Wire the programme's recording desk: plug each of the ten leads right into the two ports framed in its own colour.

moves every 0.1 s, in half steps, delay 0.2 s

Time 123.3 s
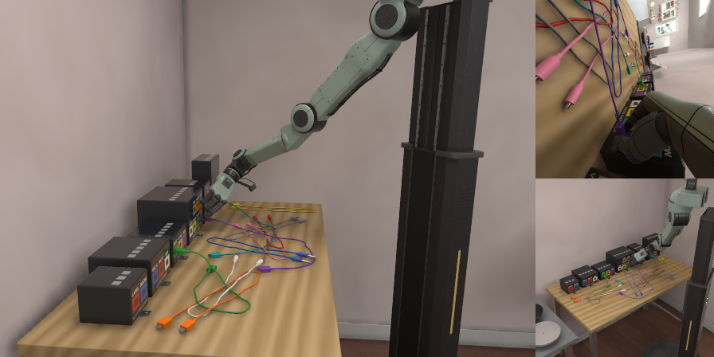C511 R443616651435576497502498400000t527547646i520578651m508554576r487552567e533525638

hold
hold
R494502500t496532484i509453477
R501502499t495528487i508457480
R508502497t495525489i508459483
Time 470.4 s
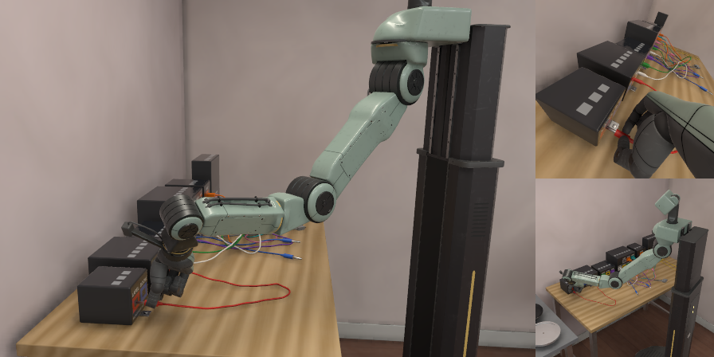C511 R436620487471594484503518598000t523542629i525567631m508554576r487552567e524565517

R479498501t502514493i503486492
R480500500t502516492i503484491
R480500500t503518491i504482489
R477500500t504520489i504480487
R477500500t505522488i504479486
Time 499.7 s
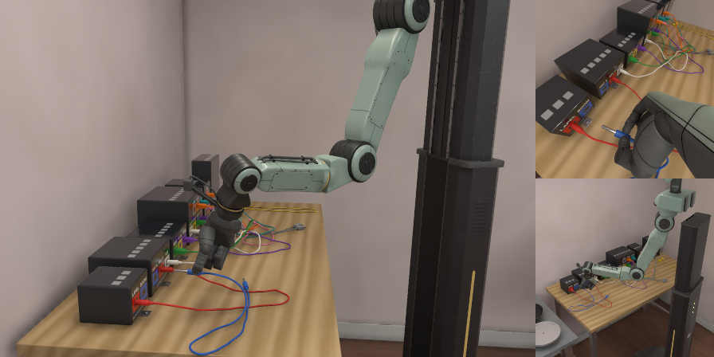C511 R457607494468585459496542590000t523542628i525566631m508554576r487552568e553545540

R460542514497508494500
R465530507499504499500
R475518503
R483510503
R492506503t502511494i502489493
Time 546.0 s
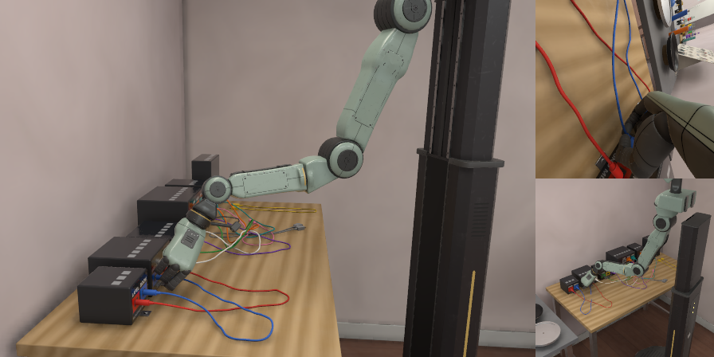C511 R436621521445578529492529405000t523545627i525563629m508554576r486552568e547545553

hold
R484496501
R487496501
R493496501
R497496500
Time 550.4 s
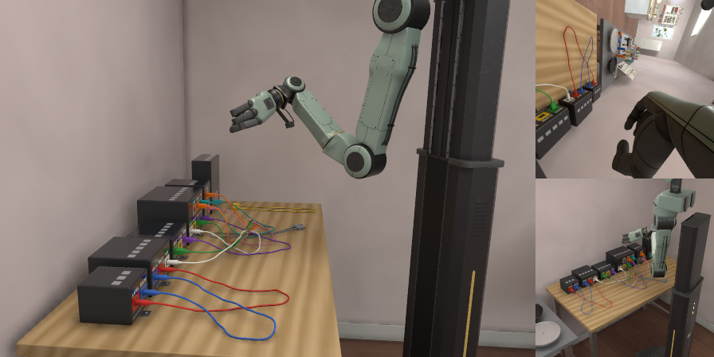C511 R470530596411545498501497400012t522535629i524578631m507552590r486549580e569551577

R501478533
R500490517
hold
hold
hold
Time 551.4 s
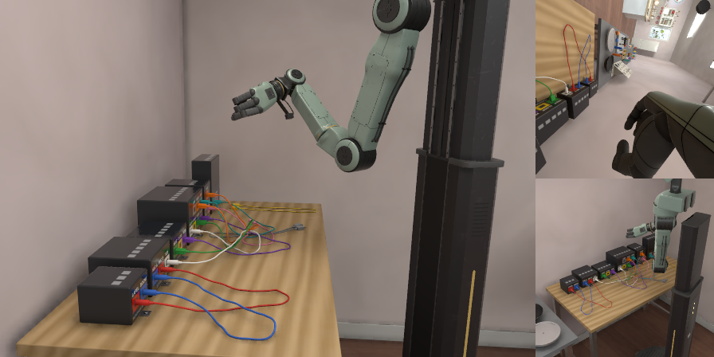C511 R470524604410543495503495400012t522535629i524578631m507552590r486549580e563548586

B500500533
R499500499 B500500539
B500500544
B500500548
B500500552
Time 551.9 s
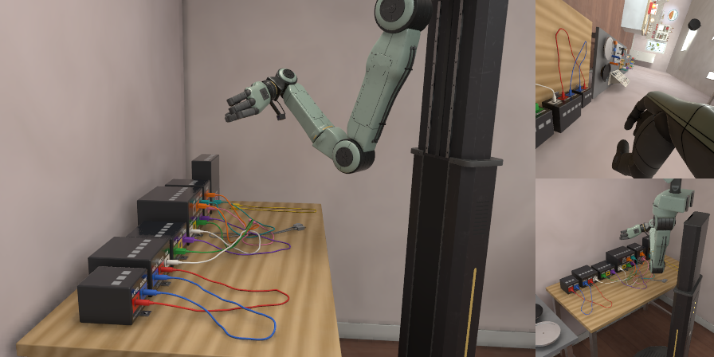C511 R466524587411543484515495401012t522535629i524578631m507552590r486549580e561548582

R501498499 B500500556
B500500559
R501500499 B500500562
B500500564
B500500566
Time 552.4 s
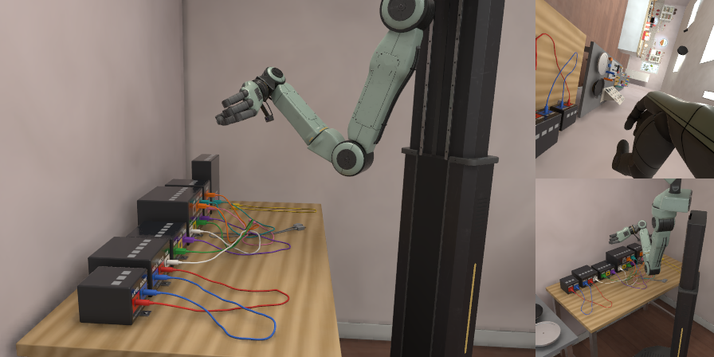C511 R465524557416543466536496407012t522535629i524578631m507552590r486549580e559548573

B500500567
B500500568
B500500568
B500500567
B500500565
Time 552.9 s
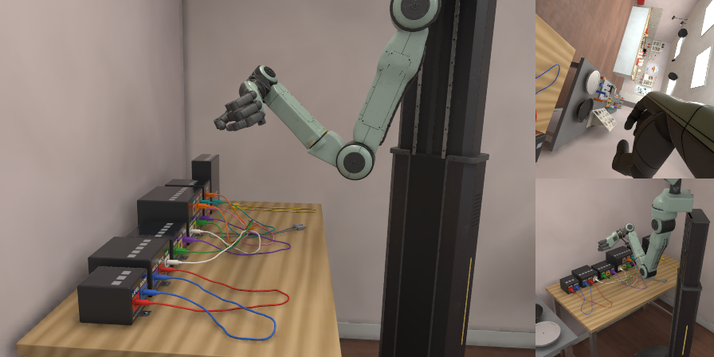C511 R472524521428543445559496419012t522535629i524578631m507552590r486549580e559548561

B500500563
R500500500 B500500561
B500500559
B500500555
B500500550
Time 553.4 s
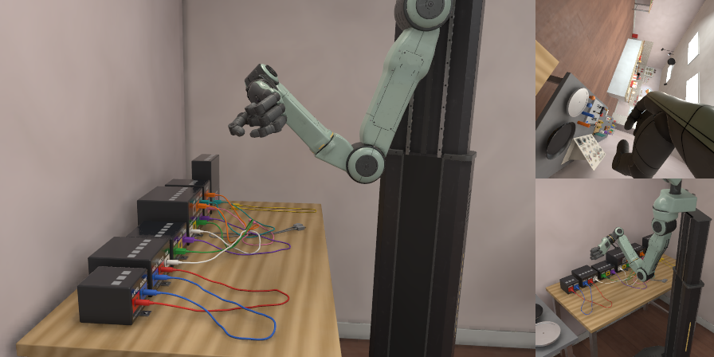C511 R489524488445543428578496438012t522535629i524578631m507552590r486549580e563548548

B500500546
B500500541
B500500536
R499500501 B500500531
B500500525
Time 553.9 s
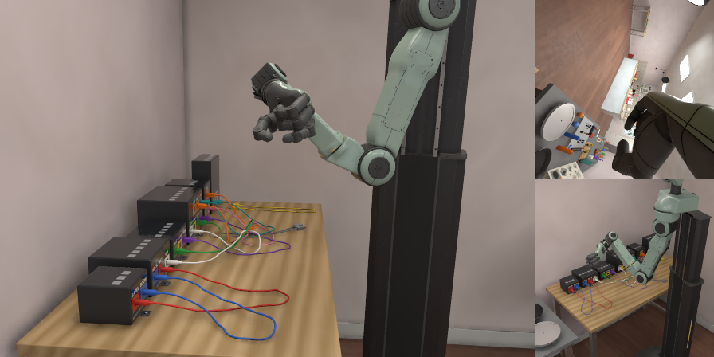C511 R504524469458543420588496452012t522535629i524578631m507552590r486549580e567548542

B500500519
B500500512
R499500501 B500500506
B497500501
B487500500
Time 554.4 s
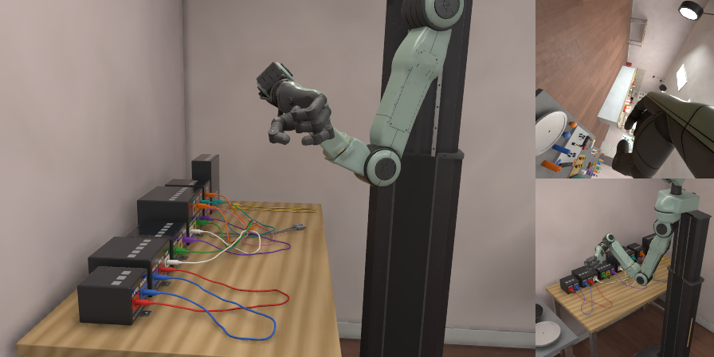C511 R510524463464543417591496458012t522535629i524578631m507552590r486549580e568548539

B475500500
B464500500
B456500499
B449500499
B446500500
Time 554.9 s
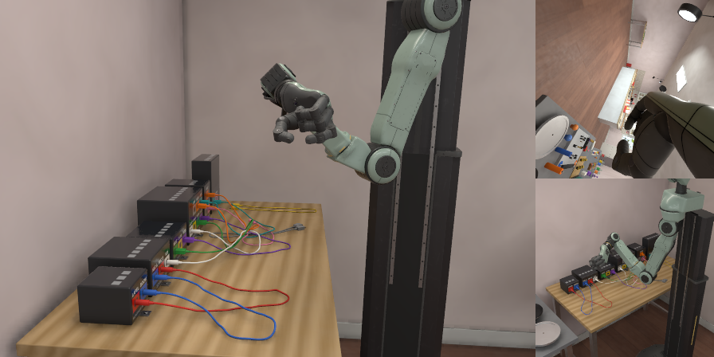C511 R514524478464543417591496458012t522535629i524578631m507552590r486549580e572548554

B446500500
B450500500
B455500500
R500500497 B464500500
B474500500
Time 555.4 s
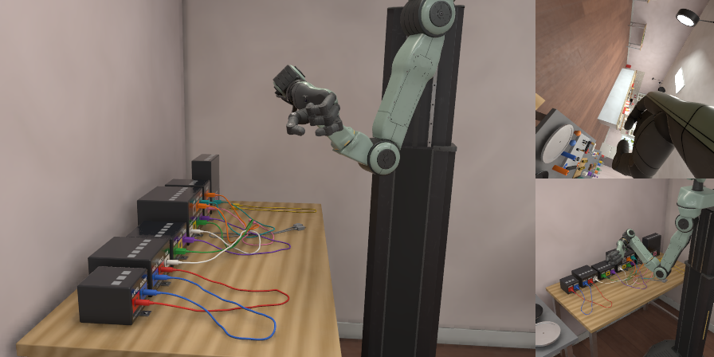C511 R521524504464543417591495458012t522535629i524578631m507552590r486549580e578548577

B486500500
B496500499
B501500495
B501500489
B500500482
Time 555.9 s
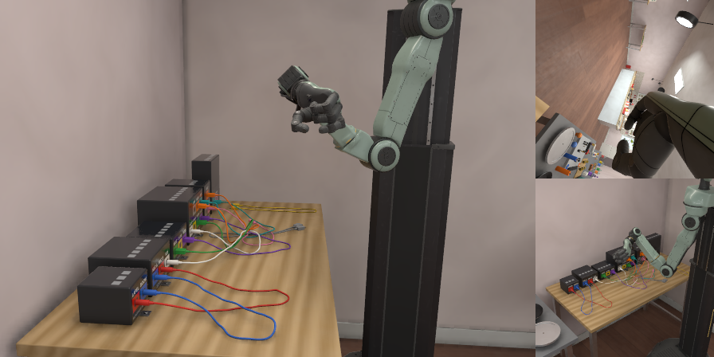C511 R523524513463543417590496457012t522535629i524578631m507552590r486549580e581548588

B500500477
R500498506 B500500472
B500500467
B500500462
B500500457
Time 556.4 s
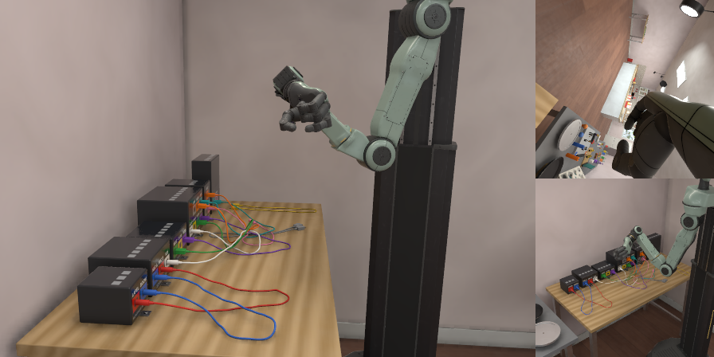C511 R514524523455543421586496449012t522535629i524578631m507552590r486549580e579548592

B500500453
R500500503 B500500449
R499500501500502500500 B500500445
B500500442
B500500439
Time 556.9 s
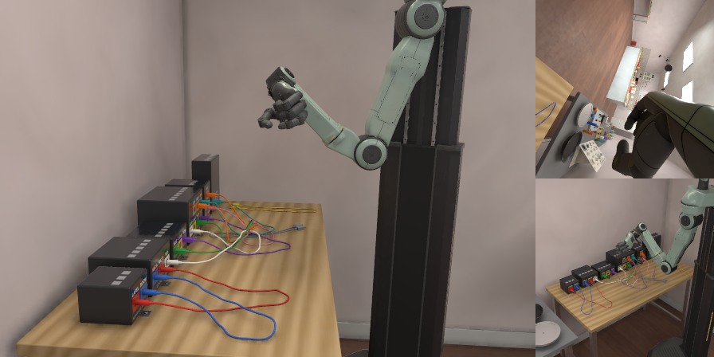C511 R498524544441543431574495433012t522535629i524578631m507552590r486549580e575548600

B500500437
B500500435
B500500433
B500500432
B500500432
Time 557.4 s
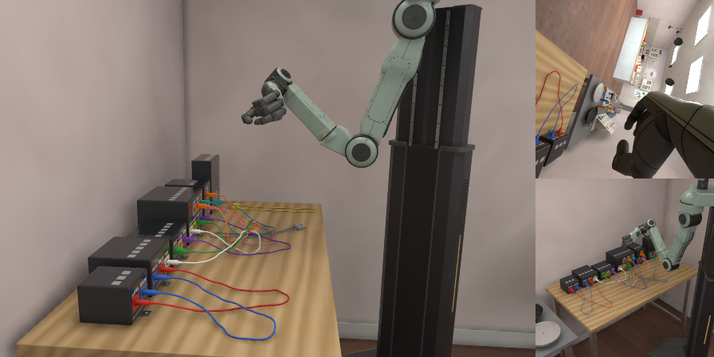C511 R484524575426543448556495417012t522535629i524578631m507552590r486549580e573548610

B500500432
B500500432
B500500433
B500500434
B500500436
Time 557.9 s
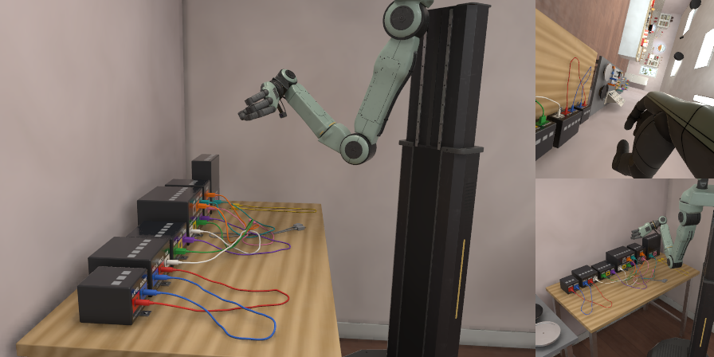C511 R478524608416543467534495406012t522535629i524578631m507552590r486549580e572548620

B500500439
B500500442
B500500445
B500500448
B500500452
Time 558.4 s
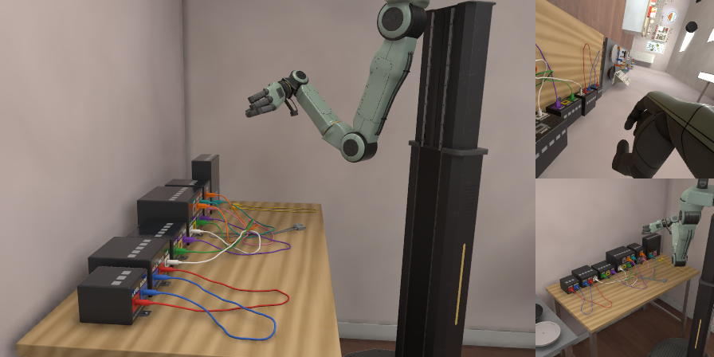C511 R480524641410543488511495401012t522535629i524578631m507552590r486549580e575548630

B500500456
B500500461
B500500466
B500500471
R500500497 B500500476
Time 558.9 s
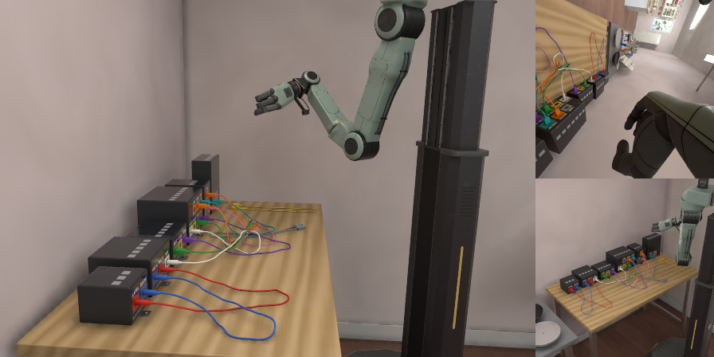C511 R487524664410543504494495400012t522535629i524578631m507552590r486549580e578548638

B500500482
B500500488
R499500499 B500500493
hold
hold
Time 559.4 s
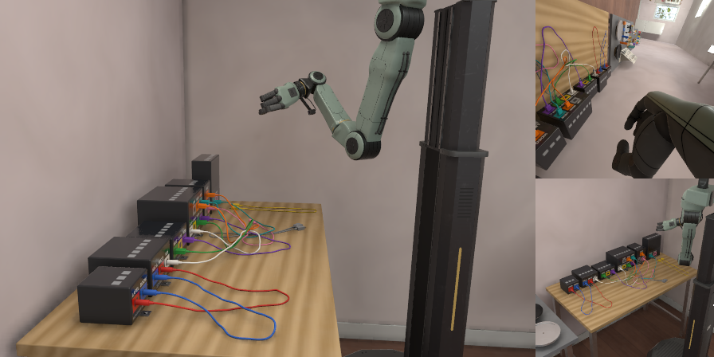C511 R491524673410543510486495401012t522535629i524578631m507552590r486549580e580548641

hold
R500502500
R500508500e500508500
R500518500e500520500
R500528500e499530501
R500536500e500538500
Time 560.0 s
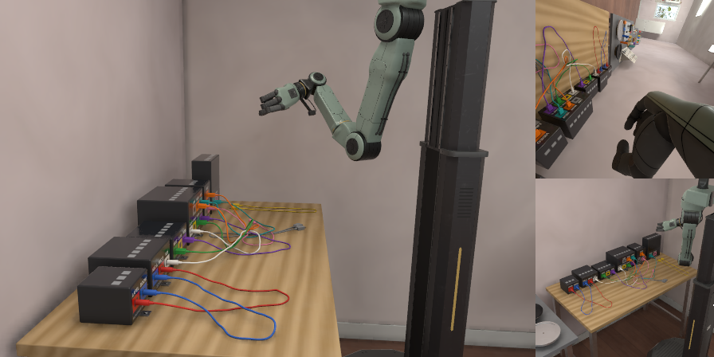C511 R491525674410543511486496401012t522535629i524578631m507552590r486549580e581549641

R500546500e501542499
R500552500e503544494
R500546500e503542497
R500540500e500540500
R500538500e500540500
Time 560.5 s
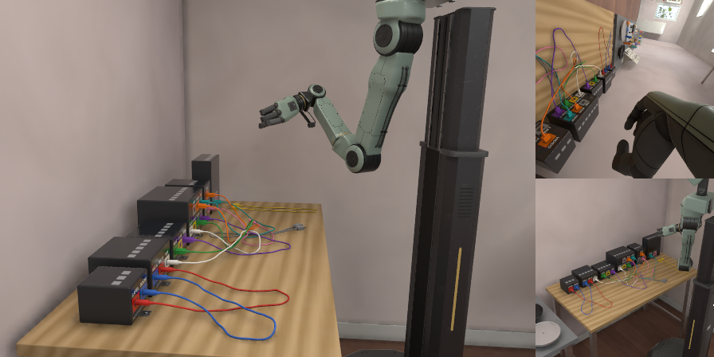C511 R491538674410543510486495401012t522535629i524578631m507552590r486549580e581559640

R500540500e500540500
R500538500e499540501
R500540500e500540500
R500538500e500540500
R500540500e500540500
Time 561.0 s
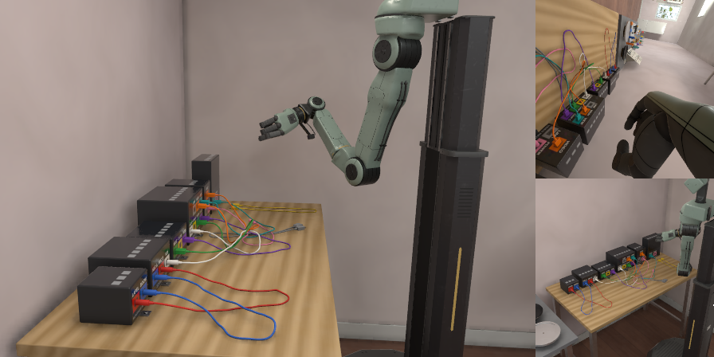C511 R491549674410543511486496401012t522535629i524578631m507552590r486549580e581570640

R500540500e500540500
R500538500e500540500
R500538500e500540500
R500538500e500540500
R500538500e500540500
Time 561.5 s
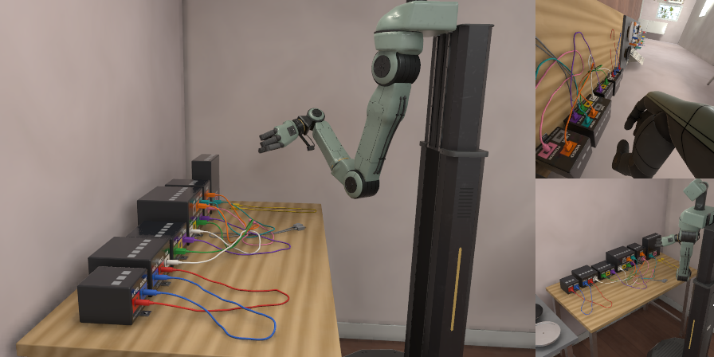C511 R491560674410543511486496401012t522535629i524578631m507552590r486549580e581582640

R500540500e500540500
R501540499e500540500
R501538499e500540500
R500540500e500540500
R500538500e499540501
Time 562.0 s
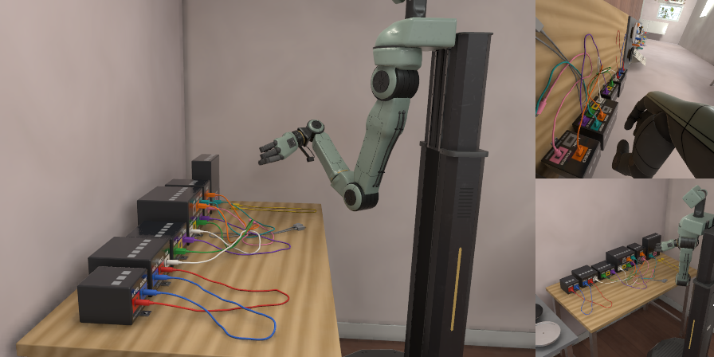C511 R491571674410543511486496401012t522535629i524578631m507552590r486549580e581593640

R500530500e496538507
R500518500e496528507
hold
hold
R500502500
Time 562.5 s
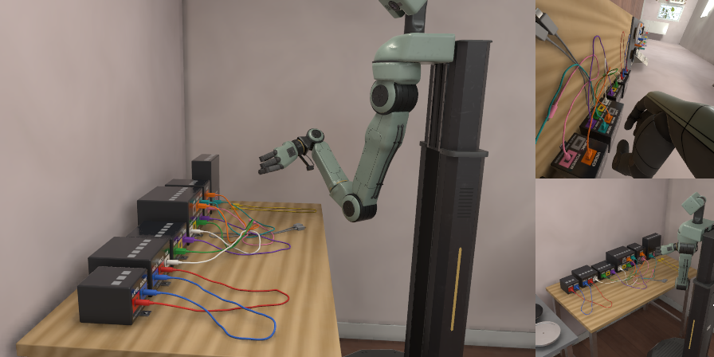C511 R491579674410543511486496401012t522535629i524578631m507552590r486549580e580603641

hold
hold
hold
Rt500498503i499503504
Rt500488514i497515515
Rt500473520i496533519
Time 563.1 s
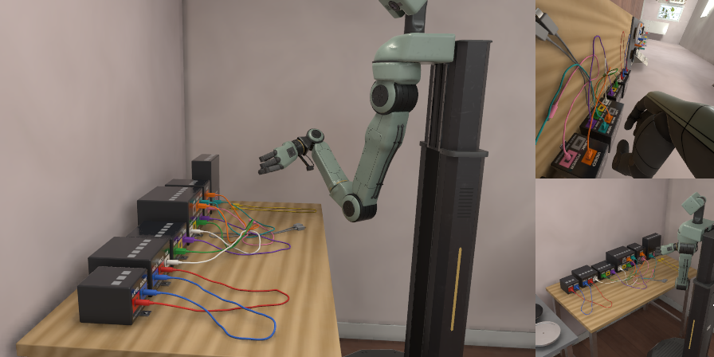C511 R491579674410543511486496401013t522534629i523579632m507552590r486549580e580603641

Rt499464516i497538512
Rt498467505i499529501
Rt497481499
Rt498490498
hold
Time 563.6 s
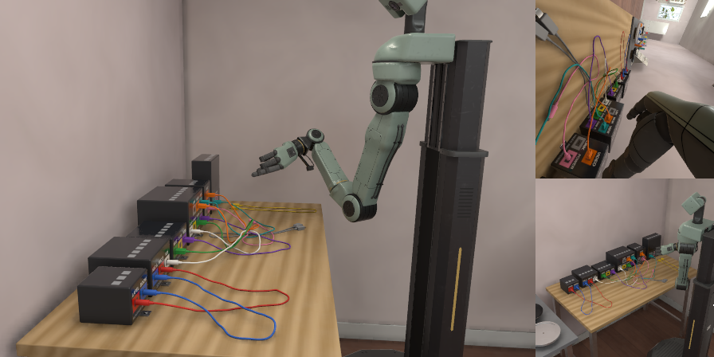C511 R491579674410543511486496401075t521494649i519623649m507552590r486549580e580603641

hold
hold
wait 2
R497504506t500508501i500492501
R494510514500500497500t500511501i500488501
R492514523t500513501i500487501
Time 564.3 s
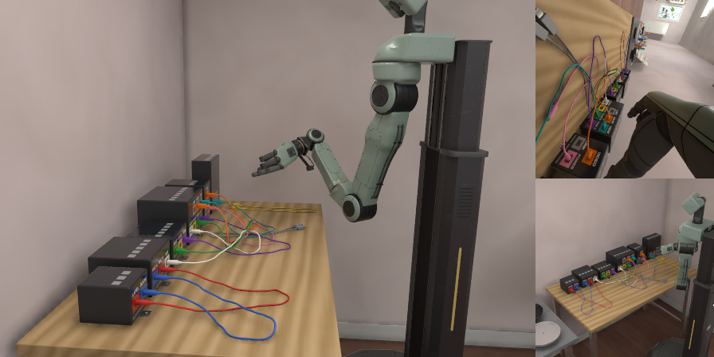C511 R490579674410543511486495401080t520489648i519623649m507552590r486549580e580603641

R487518530499498496500t500511500i500489500
R486522534500498494500t500511500i500490500
R485524538500498494500t500511500i500489500
R483524540500500494500t500511500i500489500
R483524540500500494500t500511500i500489500
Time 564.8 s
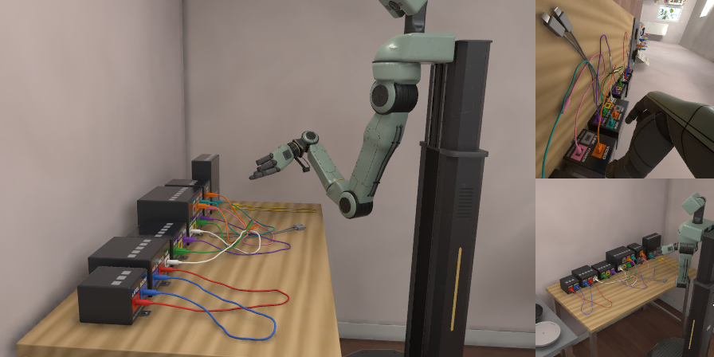C511 R487584681412546509488496401053t520507649i519605649m507552590r486549580e578601645

R485526538500500494500t500510500i500489500
R485526538500500494500t500510500i500489500
R483524540500498494500t500509500i501489500
R483524540499498493500t500509500i500494500
R483526540499500493500t500508500i500496500
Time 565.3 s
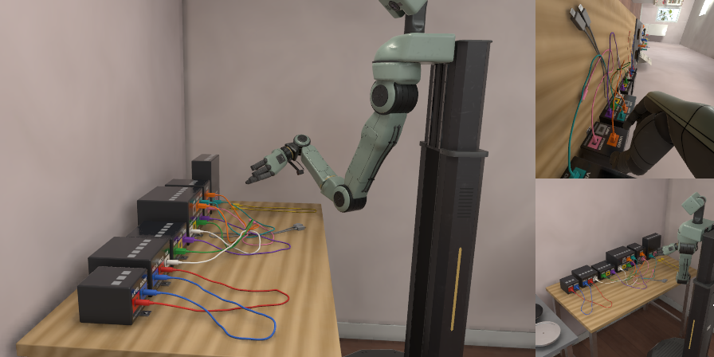C511 R483591692414551508489495401028t520523649i520588650m507552590r486549580e574598653

R485526538500500494500t500503500i500497500
R485524538501500493500t500499500i500499500
R485524538501500493500t500504499i500495499m500500499r500500499
R485526538500498494500t500501500i500499500m501500500r501500500
R485528538500498494500t500503500i500498500r500500499
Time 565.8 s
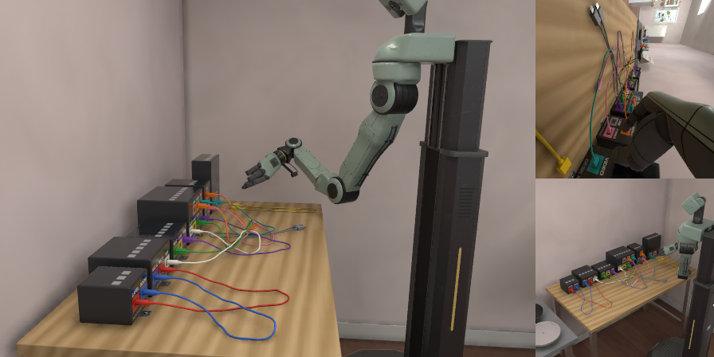C511 R478599703417556506490495401019t519529649i520582650m507552590r486549580e569592661

R483528537500500494500t501509498i501491498m500500497r500500498
R485528535500500494500t500499500i500501500m499500500r499500500
R487528533501500496500t500506499i500495499m500500499r500500499
R489528528501500496500t499496501i499504501m500500502r500500502
R493528518
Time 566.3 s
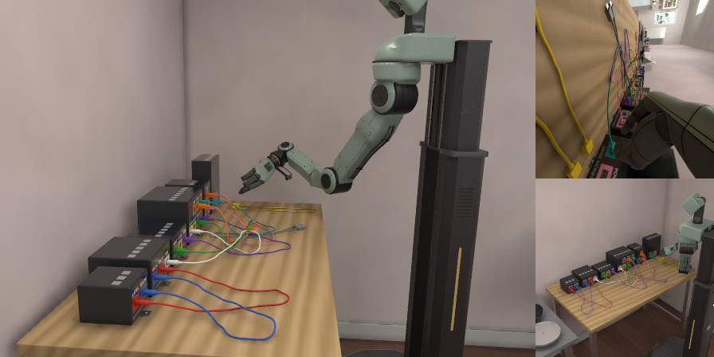C511 R474607714420560504491495400011t520535648i521577649m508552588r486549579e564585670

R496524510t500496501r500500501
R499520504i500502501
R500512500
hold
R500502500
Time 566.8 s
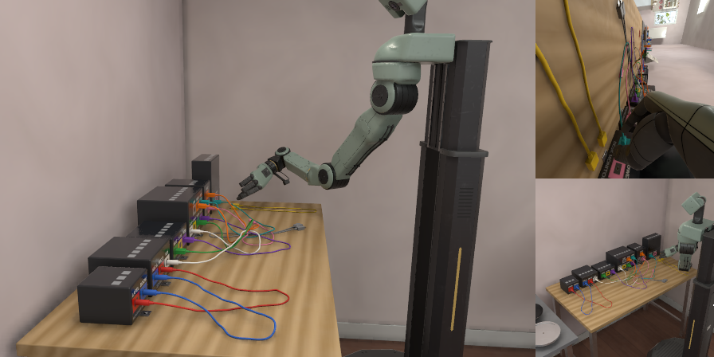C511 R472614717421561504491496400015t519532649i520581650m508552590r486549580e562582673

hold
hold
R496510499
R493520499500500497500
R492528497
R490530499
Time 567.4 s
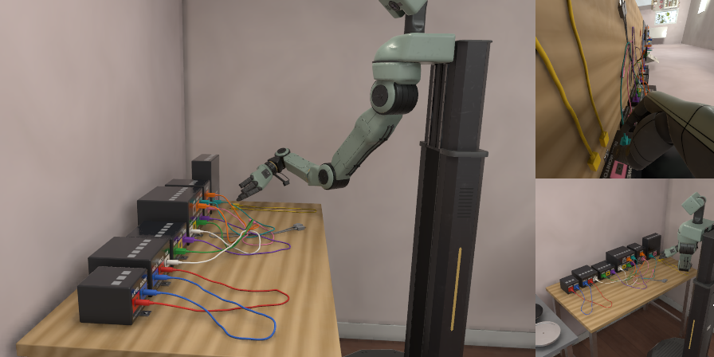C511 R472615717421561504491496400015t520532649i521581650m508552590r486549580e561582673

R494530500
R497524500
R500518500
R500514500
hold
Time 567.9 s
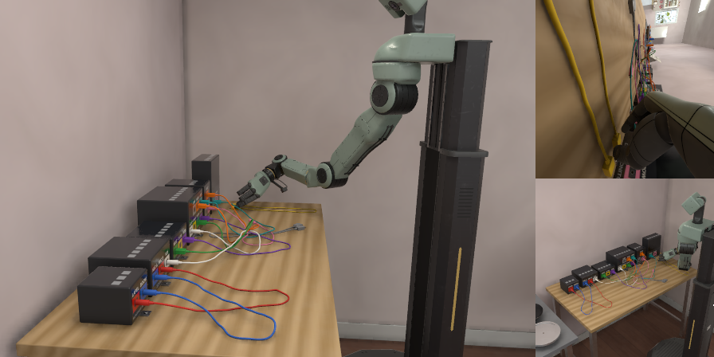C511 R470623717422562504491496400015t519532649i521581650m508552590r486549580e560581673

hold
hold
Rt501499500
R501502499
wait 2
R500502500
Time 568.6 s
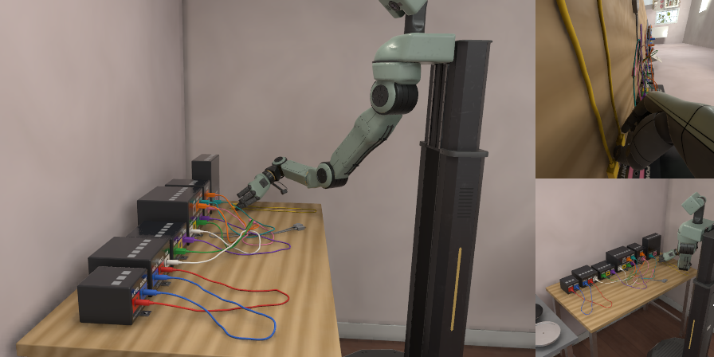C511 R470625717422562504491496400016t518532649i521581650m508552590r486549580e560581673

Rt503500500
hold
Rt502503500i500495500
Rt501505500i500494500
Ri500494500
Rt502505500i501493500
R499502499t501504500i501493499
R499502499t501504500i501492499
